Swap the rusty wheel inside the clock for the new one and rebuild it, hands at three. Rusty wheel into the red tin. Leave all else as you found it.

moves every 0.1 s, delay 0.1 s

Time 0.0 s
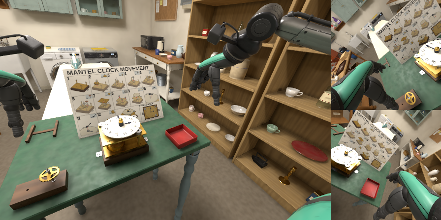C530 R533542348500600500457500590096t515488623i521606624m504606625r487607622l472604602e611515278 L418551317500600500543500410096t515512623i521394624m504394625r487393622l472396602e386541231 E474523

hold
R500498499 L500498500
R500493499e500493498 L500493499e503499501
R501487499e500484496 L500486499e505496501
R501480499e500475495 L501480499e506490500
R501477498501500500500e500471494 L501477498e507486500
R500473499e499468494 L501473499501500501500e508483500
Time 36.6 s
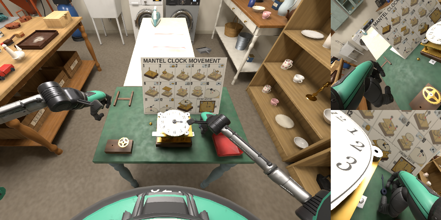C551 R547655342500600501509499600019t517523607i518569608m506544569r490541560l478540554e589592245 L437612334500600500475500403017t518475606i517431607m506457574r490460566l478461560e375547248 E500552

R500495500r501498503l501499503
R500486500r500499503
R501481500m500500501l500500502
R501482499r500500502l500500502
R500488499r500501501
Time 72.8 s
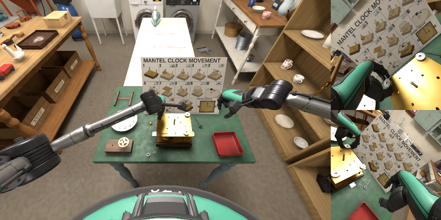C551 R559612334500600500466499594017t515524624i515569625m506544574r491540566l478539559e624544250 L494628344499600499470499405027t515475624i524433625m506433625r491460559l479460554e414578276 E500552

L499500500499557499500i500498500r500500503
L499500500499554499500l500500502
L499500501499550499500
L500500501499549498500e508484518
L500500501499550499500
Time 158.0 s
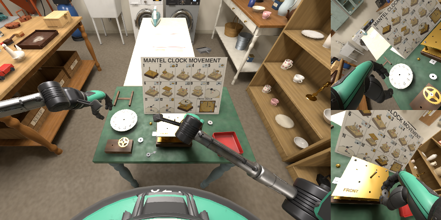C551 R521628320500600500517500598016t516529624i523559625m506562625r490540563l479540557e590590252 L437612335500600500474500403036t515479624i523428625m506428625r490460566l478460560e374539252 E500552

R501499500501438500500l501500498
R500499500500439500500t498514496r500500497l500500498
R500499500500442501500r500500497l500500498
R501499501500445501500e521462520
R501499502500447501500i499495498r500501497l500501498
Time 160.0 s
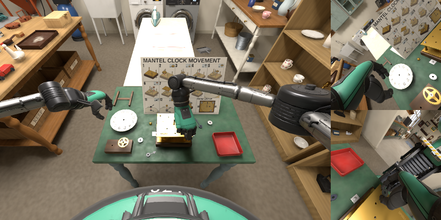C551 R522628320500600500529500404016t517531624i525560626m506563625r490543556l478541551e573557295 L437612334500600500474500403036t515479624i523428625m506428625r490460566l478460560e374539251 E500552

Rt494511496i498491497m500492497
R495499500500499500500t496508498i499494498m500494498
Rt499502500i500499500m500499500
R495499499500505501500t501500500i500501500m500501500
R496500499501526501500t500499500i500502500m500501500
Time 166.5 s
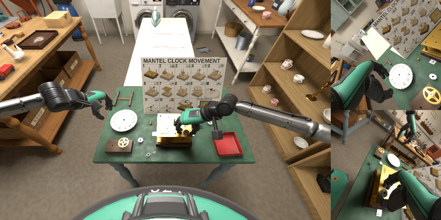C551 R521628320500600499410500543030t516524624i524569625m507570625r490540565l479539559e610564263 L437612334500600500474500403036t515479624i523428625m506428625r490460566l478460560e374539251 E500552

R501500500501554500500
R501500501501556499500
R500499502501558499500
R500499502501561500500
R500499501501562499500
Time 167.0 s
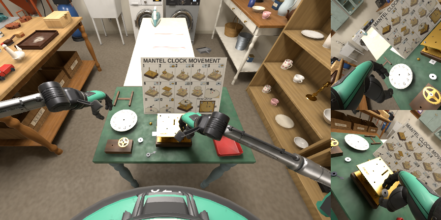C551 R521628320498600499485501599030t516524624i524569625m507570625r490540566l479539559e599583252 L437612334500600500474500403036t515479624i523428625m506428625r490460566l478460560e374539251 E500552

R500500500501562499500t499503500i500496500m500496500
R499499500500561499500t499505500i500495500m500495500
R499499500500554499500i500495500m500495500
R499499499499533498500t500504500i500495500m500495500
R500500499499513498500t501499500i500495500m500495500
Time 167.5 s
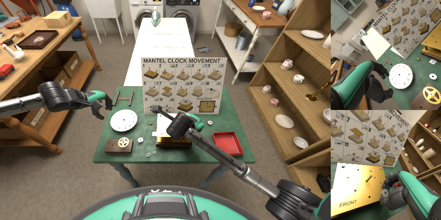C551 R521628320499600500570501571021t514528624i524563626m507565626r490540566l479539559e572597252 L437612334500600500474500403036t515479624i523428625m506428625r490460566l478460560e374539251 E500552

Ri500495500m500499500
Ri500494500
Rt500503500i500499500m499497499
Rt500509498i499497498m499494498r500500499l500501499
Rt501513497i499495497m499492497r500500497l501500497
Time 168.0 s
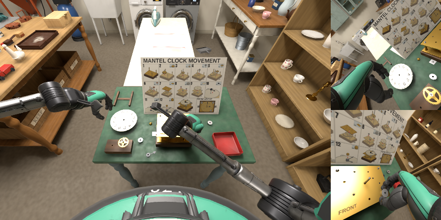C551 R521628320500600500571500571018t515529624i524561625m506563626r490540565l479539559e571597252 L437612334500600500474500403036t515479624i523428625m506428625r490460566l478460560e374539251 E500552

Rt501511497
Rt501509498m500494498r500500497l501500497
R500499500501483500500r500500497l501500497
R500499500501460500500e545486497
R501499500501445500500r500500497l500500498
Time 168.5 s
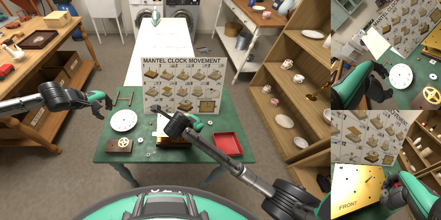C551 R521628320500600500551500586017t515529624i524560625m506563626r490540561l480539555e579595252 L437612334500600500474500403036t515479624i523428625m506428625r490460566l478460560e374539251 E500552

R501499500500440500500
R500499500500439500500t500512497i499495499m500494498r500501497l500501498e558461501
R500499500500439500500t499513496i498494498m500493497
R500499500500441501500t499514496i498493498
R500499500500443501500r500501499l500501499
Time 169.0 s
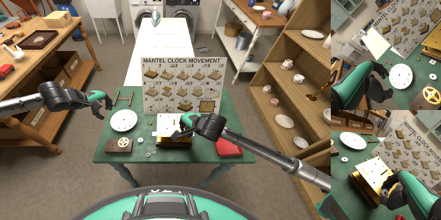C551 R521628319501600500443501582017t516529624i523560625m506562625r490540558l479540552e605577253 L437612334500600500474500403036t515479624i523428625m506428625r490460566l478460560e374539251 E500552

R500499500500445501500e519463522
R499499501500446501500e511461532
R500499502500447501500i499494498r499501499l500501499e502464537
R501499502500449501500
R500499502500449501500
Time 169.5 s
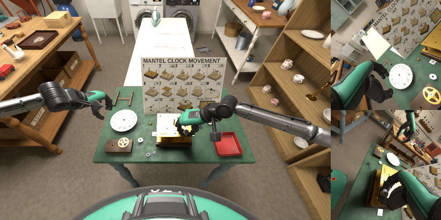C551 R521628319501600501401501514017t516529624i524560625m506562625r490542557l478541551e609561268 L437612334500600500474500403036t515479624i523428625m506428625r490460566l478460560e374539251 E500552

R499499502500446501500t499514496r500502499
R499499502500442500500
R499499502500439500500e459501538
R498499502500439500500
R498499502500439499500
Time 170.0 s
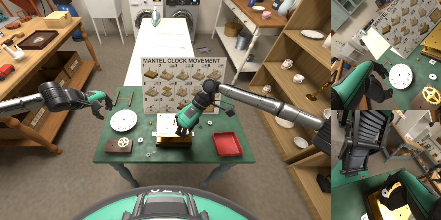C551 R522628319499600501443500418017t517529624i524560625m506561625r490543556l478542551e592562283 L437612334500600500474500403036t515479624i523428625m506428625r490460566l478460560e374539251 E500552

R498499501500439499500
R497499501500438499500e457491526
R497499501500440499500t497512497i499495499m500495498
R497499501500457499500t499505499i500498500m500498500
R497499500500480499500t500499500i500500499m500501500e487491508
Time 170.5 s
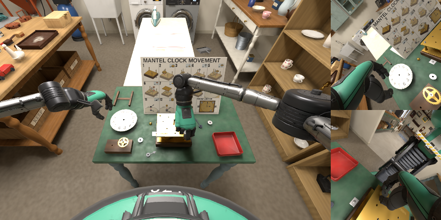C551 R522628320499600500526501403017t517529624i524561626m506562625r490543556l478542551e575559294 L437612334500600500474500403036t515479624i523428625m506428625r490460566l478460560e374539251 E500552

R497499500500512499500t500498500i500500499e503491502
R498499500500540500500t499498500i499501500m500502500
R499500500500556500500t499498500i499501500m500503500
R500500500499560501500t499496500i499503500m500505500
R501499500499561501500t499495500i500506500m500505500r500500503l500499501
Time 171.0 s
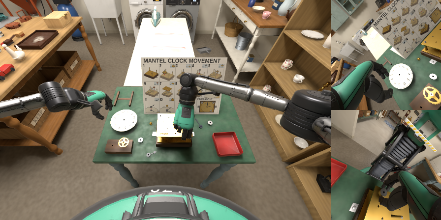C551 R521628319500600501465501406024t516525624i524564625m506565625r490543556l478542551e585560290 L437612334500600500474500403036t515479624i523428625m506428625r490460566l478460560e374539251 E500552

R502499500500561501500t499497500i500505500r500499504l500498505
R501499500500560500500t499500500m500502500r500497507l500499504e545499466
R501499500500560501500r500498504l501499506
R500499500500557501500
R500499499500554501500r500500502l501499504
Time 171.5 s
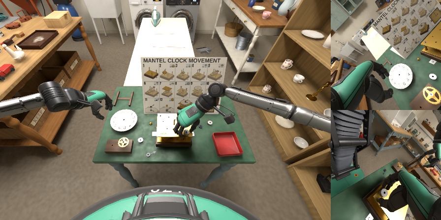C551 R521628320501600500400501493030t515524624i524569625m506569625r490541562l479539558e605560273 L437612334500600500474500403036t515479624i523428625m506428625r490460566l478460560e374539251 E500552

R499500499500551501500t500501500l500500502e521498473
R499500499501550501500r500500502e513513469
R499499499501550501500r500500502l500500501e503532463
R500500500501552500500e492543462
R501500501501555500500
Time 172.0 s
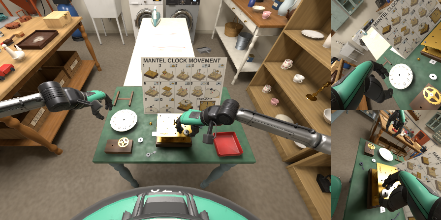C551 R521628319499600499425500566030t515524624i524569625m506569625r490541565l479539560e610569257 L437612334500600500474500403036t515479624i523428625m506428625r490460566l478460560e374539251 E500552

R501499502501558499500r500499501
R500499502501560499500
R500499502501561499500
R500499501501561499500t500502500i500498500m500498500
R501499500500562499500t500505500i500495500m500495500
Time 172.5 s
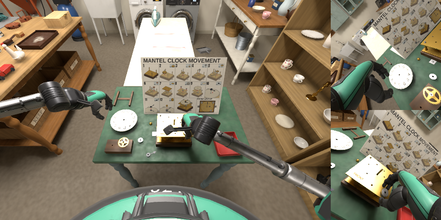C551 R521628320498600500517500599029t515525624i524569625m506569625r490540566l479539560e591589251 L437612334500600500474500403036t515479624i523428625m506428625r490460566l478460560e374539251 E500552

R500500499500560499500i500495500m500495500e435528506
R499500499500542499500t500505500i500495500m500495500
R499499500500520498500t499500500i500495500m500495500
Rt500502499i500498499m500498499
R501500499500499499500t501507498i499497499m500497498r500501498l500500499
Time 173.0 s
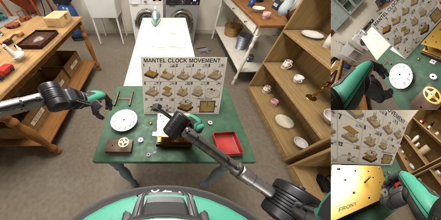C551 R521628319499600501569500572020t515528625i524563626m506564626r490540566l479539560e573597252 L437612334500600500474500403036t515479624i523428625m506428625r490460566l478460560e374539251 E500552

R501500499500481500500t502514496i499496498m500495497r500500497l501500497
R500499500500459500500t502515496i499494498m500494497
R500499500500444499500t501514496r500500497e561473496
R500499500501439499500t500513496m500494498r500500497l501500497
R500499500501439500500
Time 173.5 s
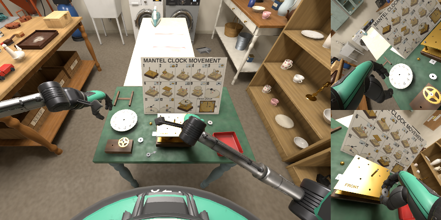C551 R521629319501600500509500600018t516530624i524563625m506563625r490540562l479539556e593588251 L437612335500600500474500403036t515479624i523428625m506428625r490460566l478460560e374539252 E500552

R499499500500439501500r500500497
R499498500500441501500r500500497l500500498
R499498500500443501500
R499498500500445501500e517465523
R499498501500447501500r500501498l500501498
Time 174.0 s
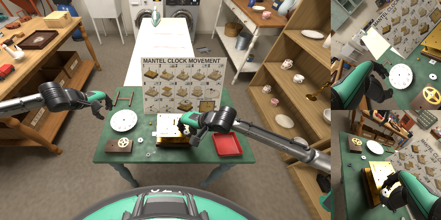C551 R521629319501600500420501560018t515530624i524562625m506564625r491540559l479539553e609569257 L437612334500600500474500403036t515479624i523428625m506428625r490460566l478460560e374539251 E500552

R500498501500449501500
R499498501500448501500
R499499501500445501500r499501499l500501499
R498499500500442501500
R498498500500440500500
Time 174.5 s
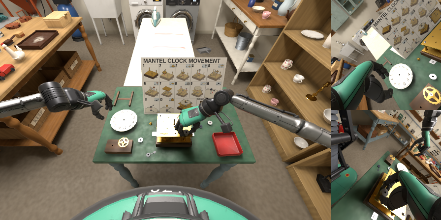C551 R522629320500600501407500463018t516530624i524562625m506563625r490541556l478541551e602567271 L437612334500600500474500403036t515479624i523428625m506428625r490460566l478460560e374539252 E500552

R498498500500440500500r500502499l500501500
R498499500500439499500e457494539
R498499500500439499500
R498498500500439499500e458487532
R498499500500439499500
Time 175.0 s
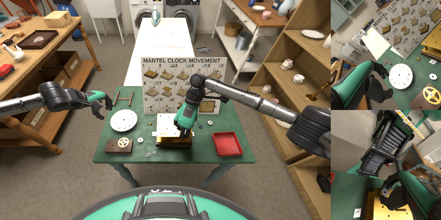C551 R522628319499600501476501403018t516530624i524562625m507563625r490543556l478542551e582564288 L437612334500600500474500403036t515479624i523428625m506428625r490460566l478460560e374539251 E500552

R498499500500443499500e467477525
R498499499500463498500
R499498499500484499500
R499499499
hold
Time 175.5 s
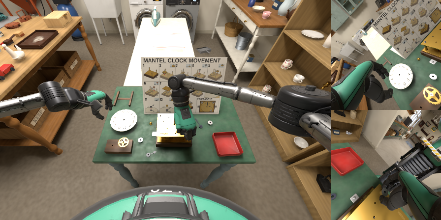C551 R522628320499600500530501405018t516530624i524563625m507563625r490543556l478542551e574558295 L437612334500600500474500403036t515479624i523428625m506428625r490460566l478460560e374539251 E500552

hold
R498497499
R498494499
R499492499e501492503
R499493499e501490504
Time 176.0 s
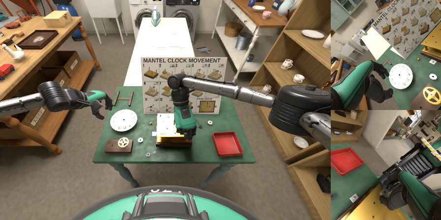C551 R521626319499600500530501405018t515530624i524563625m507563625r490543556l478542551e574557295 L437612334500600500474500403036t515479624i523428625m506428625r490460566l478460560e374539251 E500552

R500496500
hold
hold
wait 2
R501491500500502500500
R501484499500507500500
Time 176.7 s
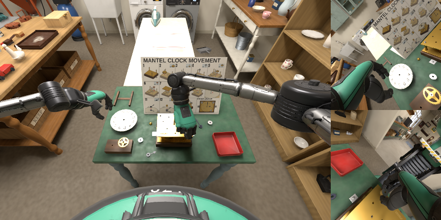C551 R521625320499600500530501404018t515530624i524563625m507563625r490543556l478542551e575555296 L437612334500600500474500403036t515479624i523428625m506428625r490460566l478460560e374539251 E500552

R504484499500519500500
R507490499500532500500
R508495499500540500500
R508499499499542501500e532502483
R508500499499543501500
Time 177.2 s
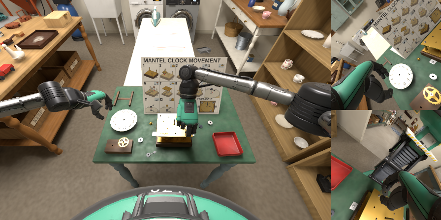C551 R524620319500600501483501401018t515530624i524563625m507563625r490543556l478542551e587555291 L437612334500600500474500403036t515479624i523428625m506428625r490460566l478460560e374539251 E500552

R508501499500543501500
R508501498500543500500
R508501498500543501500
R508501498500543501500e534495471
R508502499500543501500
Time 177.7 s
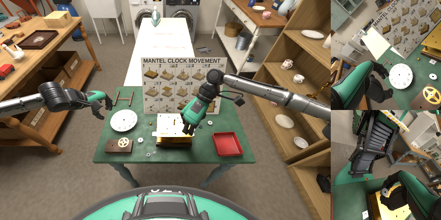C551 R528621319500600500420500440018t515530624i524563625m507563625r490543556l478542551e604555277 L437612334500600500474500403036t515479624i523428625m506428625r490460566l478460560e374539251 E500552

R508501499500543501500
R508501498500543501500
R508501498500543501500
R508501498500543500500
R508502498500543500500
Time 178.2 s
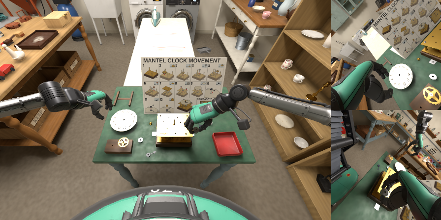C551 R532621318500600500402500519017t515530624i524563625m507563625r490543556l478542551e616551263 L437612334500600500474500403036t515479624i523428625m506428625r490460566l478460560e374539251 E500552

R507501499500543501500
R507502498500542501500
R507501499500541500500
R507501499500542500500
R508502500501543500500
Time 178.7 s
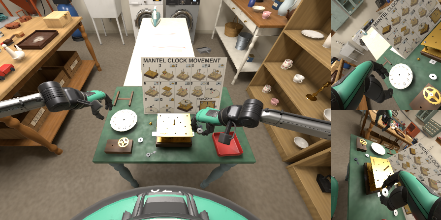C551 R536622317499600499439500579017t515531624i524563625m507563625r490543556l478542551e620551254 L437612334500600500474500403036t515479624i523428625m506428625r490460566l478460560e374539251 E500552

R508508499501544500500e493517501
R508517499500544499500
R507531500500544499500
R507543500500543499500t502512497m499493497
R507546500500540500500
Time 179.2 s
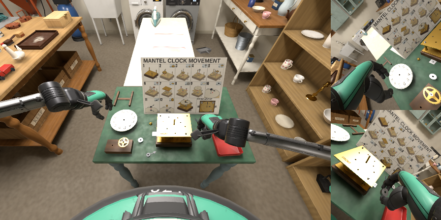C551 R539631317499600500503500600017t515531624i524563625m507563625r490543556l478542551e613565256 L437612334500600500474500403036t515479624i523428625m506428625r490460566l478460560e374539251 E500552

R507542499500535499500
R505534499500523499500
R502527499
R500520500e493506503
R500514499
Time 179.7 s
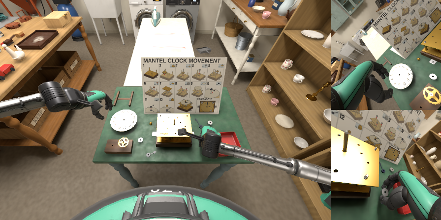C551 R541649317499600501542500591017t516530624i524563625m506563625r490543556l478542551e605576256 L437612334500600500474500403036t515479624i523428625m506428625r490460566l478460560e374539251 E500552

R500507500
hold
hold
hold
R500501500
hold
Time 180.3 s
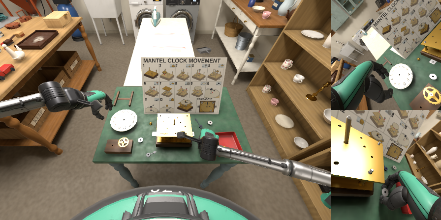C551 R541652317500600501542499591017t516530624i524563625m506563625r490543556l478542551e604576257 L437612334500600500474500403036t515479624i523428625m506428625r490460566l478460560e374539251 E500552

R500501500
hold
hold
R500502500500501500500
R500503500
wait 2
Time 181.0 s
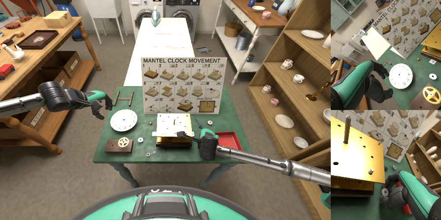C551 R541652317499600501543500590017t515531624i524563625m506563625r490543556l478542551e604577257 L437612335500600500474500403036t515479624i523428625m506428625r490460566l478460560e374539252 E500552

hold
Rt501506498i499497499m500497499
Rt501500500i500500501m500499500
Rt500499500i500501500m500501500
Rt500498500i500502500m500502500
Rt500498500i500503500m500503500
Rt500497500i500503500m500503500
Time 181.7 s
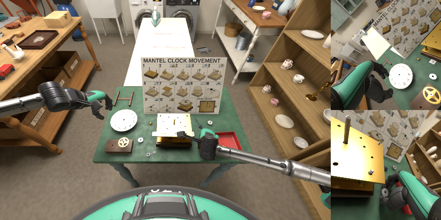C551 R541652317499600501543499590020t515529623i524564625m506565625r490543556l478542551e604577257 L437612334500600500474500403036t515479624i523428625m506428625r490460566l478460560e374539252 E500552

Rt500490501i500509500m500509500r500499504l501498502
Rt500488501i500511500m501510500l500499503
Rt500487501i500511500m501509500r500498507l501498506
Rt500488501i500504500m501503500l500500504
R501498498i500499500m500499500r500500503l500500502
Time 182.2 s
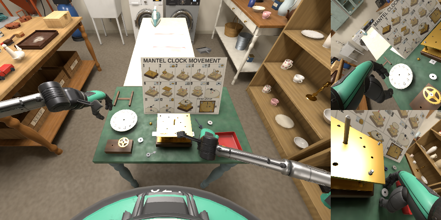C551 R541652317499600501543499590039t515522624i524576625m506576625r490541561l479540556e604577257 L437612334500600500474500403036t515479624i523428625m506428625r490460566l478460560e374539251 E500552

R501490498t500496501i500500501m500500501r500499504l500499503
R500483499t501509499i500498500m500498500r500500502l501499502
R500482500t501517498i499496499m500496499r500500498l501500499
R500487500t500502500i500498500m500498500r500500501l500500501
hold
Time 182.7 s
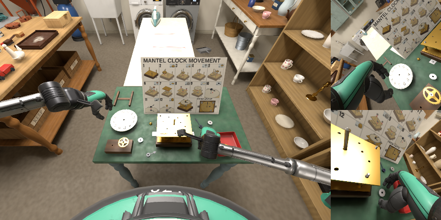C551 R541645316499600501543499590030t516527623i523572625m506572624r490541564l479539557e605575257 L437612334500600500474500403036t515479624i523428625m506428625r490460566l478460560e374539251 E500552

R500498500t499493501r500500502l500500502
Rr500500501
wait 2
Lt500504501i500495501m500504498
Lt500514502i498484502m499517487
Lt500525501i496473500m499527469
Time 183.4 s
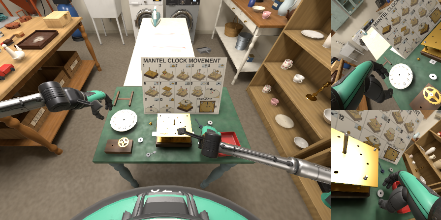C551 R541645316499600501543499590038t515520624i524574626m506573625r490540566l479539559e606575257 L437612334500600500474500403038t515481624i523425626m506430624r490460566l478460560e374539251 E500552

Lt500528498i495473497m500524460
Lt500521497i494482496m501512466
Li495492498
Li497497499m500501493
Lm500499495
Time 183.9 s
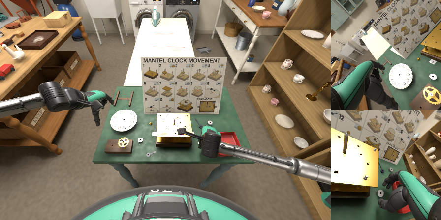C551 R541645316499600501543499590038t515520624i524574626m506573625r490540566l479539559e606575257 L437612334500600500474500403071t515512623i516394624m506457578r490460566l478460560e374539251 E500552

hold
R500499500
R500493500
R500487500
R500488500
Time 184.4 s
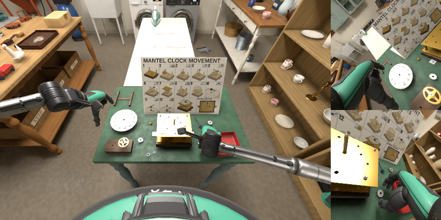C551 R541643317499600501543499590038t515520624i524574626m506573625r490540566l479539559e606574257 L437612334500600500474500403072t515512623i515394624m506456574r490460566l478460560e374539251 E500552

hold
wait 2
R500500500
Rt500499500i500501500
Rt500492501i498509501m499492497
Rt500482501i496521501m499478479
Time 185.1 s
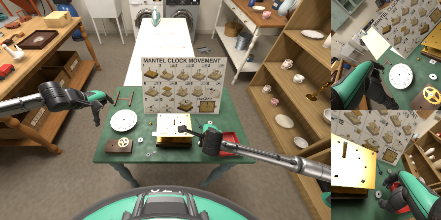C551 R541641317499600501543499590040t515519625i523576626m506572625r490540566l479539559e606574257 L437612334500600500474500403072t515512623i515394624m506456574r490460566l478460560e374539251 E500552

Rt501474500i496527499m499471459
Rt501478499i495519498m500480459
Ri495512497m501493471
Rt500492498
Rm500500495
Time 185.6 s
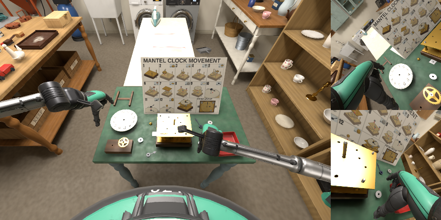C551 R541641317499600501543499590068t516491624i516605624m506544576r490540566l479539559e606574257 L437612334500600500474500403072t515512623i515394624m506456574r490460566l478460560e374539251 E500552

Rm500500498
hold
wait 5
R497489508502493509500t500505501i500495501 L516504499499498494500t500495502i500512502
R494478516504486519500t500511501i500490501 L533508498498495487500t500489502i500517502
R493470523507481526500t500512501i500488501 L550512497498493481500t500488501i500516501
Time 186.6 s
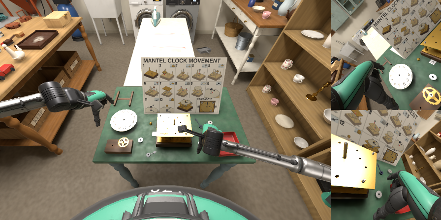C551 R540637320488599503535502594064t515493624i516600625m506544575r490540566l479539559e611569255 L444613334508600499477501403063t515509624i515405625m506456574r490460566l478460560e375541254 E500552

R491469524507479528500t500513500i500487500 L557514497497491479500t500488500i500511500
R491470525507479529500t499512500i499494500 L561516497497490477500i499505500
R491474524506481528500t500506500i500494500m500500499r500500499e513474498 L561516497497490477500i499503500e517528520
R494488517504487520500t500503500i500497500r499500500 L559516496498491478500t500498498i500501500e519531517
R497502510503493511500t500504500i500495500r500500499 L554515496498492480500t500497500
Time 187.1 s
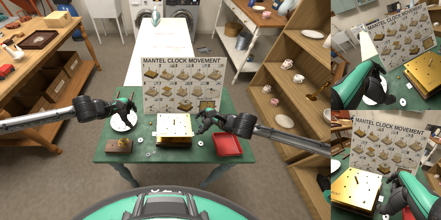C551 R534625330448585502504501600043t515507624i515588625m506544574r490540566l479539559e619556252 L471620333542591498492501400045t515496624i515415625m506456574r490460566l478460560e383554264 E500552

R500507503t500511500i500489500m500500498r500500498l500500498 L538516497499494485500t500495500
Rt500502500i500496500m500500501r501500500l500499500 L520515498500496491500t500495500i500505500
R500499500500500501500t500498500i500501500m500500501r500500501l500500501 L507510499t500499500i500501500
Lt500497500i500503500
L500500500500500500500t500499500i500498500
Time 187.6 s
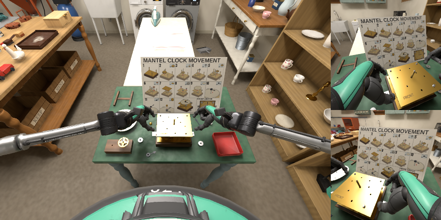C551 R533626331442582501500499600037t515511624i515582625m506544574r490540566l478539559e619557252 L486626332558582500500500400039t515491624i515418625m506456574r490460566l478460560e388563265 E500552

Lt500499500i500498500
Lt500501500
hold
hold
R499508500 L500508500
R499516500 L500516500
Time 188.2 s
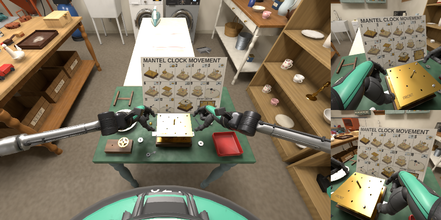C551 R533627332442582501500499600039t515509624i515584625m506544574r490540566l478539560e618557252 L486626331558582500500500400040t515491624i515416625m506456574r490460566l478460560e388563264 E500552

R498519500 L501518500
R496515500 L504513500
R493508501 L507507499
R492503500500501500500 L508503500
R491500500 L509500500
